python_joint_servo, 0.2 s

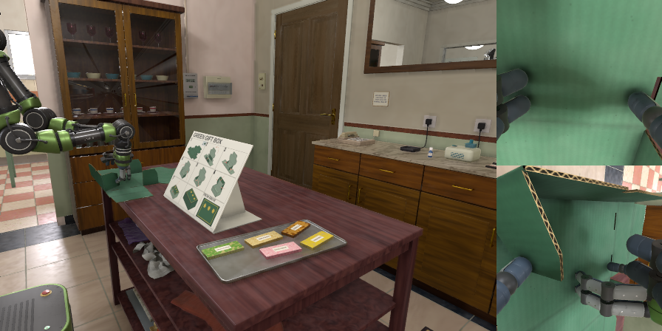R joints -4 8 89 10 -99 -99, 482 -70 77, -18 74 -64, -15 62 77, 75, tips 0 -47 145, 12 45 147, -12 45 147. L joints -26 22 65 -37 -103 -65, 547 64 19, 4 0 -100, -2 100 0, 79, tips 0 48 146, 12 -48 146, -12 -47 146. Torso joints 694. Base. Camera 253 -1503 431, 54 81 -24, 84 -55 1
right.servo_j([-0.068, 0.135, 1.561, 0.174, -1.725, -1.721])
right.gripper.move(0.075)
right.move_thumb(0.000, -0.047, 0.145)
right.move_index(0.012, 0.045, 0.147)
right.move_middle(-0.012, 0.045, 0.147)
left.servo_j([-0.458, 0.377, 1.133, -0.640, -1.795, -1.130])
left.gripper.move(0.079)
left.move_thumb(0.000, 0.048, 0.146)
left.move_index(0.012, -0.048, 0.146)
left.move_middle(-0.012, -0.047, 0.146)
torso.move(0.694)
base.move(0.000, 0.000, 0.000)

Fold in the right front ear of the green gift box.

right.servo_j([-0.140, 0.144, 1.541, 0.172, -1.729, -1.808])
right.move_thumb(0.000, -0.047, 0.146)
left.servo_j([-0.458, 0.374, 1.105, -0.638, -1.775, -1.115])
left.gripper.move(0.078)
left.move_index(0.012, -0.047, 0.146)
left.move_middle(-0.012, -0.047, 0.147)
torso.move(0.693)
